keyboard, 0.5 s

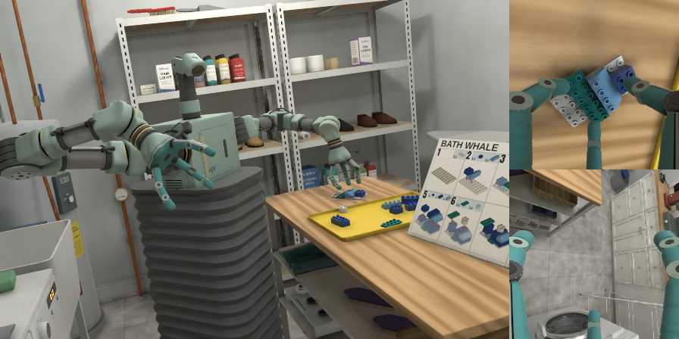R -156 195 964, 69 62 -37, -18 -34 -92, 142, tips 0 -82 147, 71 41 147, -71 41 147. L 320 448 1758, 19 97 -17, 73 -26 -63, 70, tips 0 47 147, 36 -20 147, -35 -20 147. Base. Camera 501, -3 19 98, 99 13 0

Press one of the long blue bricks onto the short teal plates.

L> a19 r13 s76 k1 q15 l2 z7
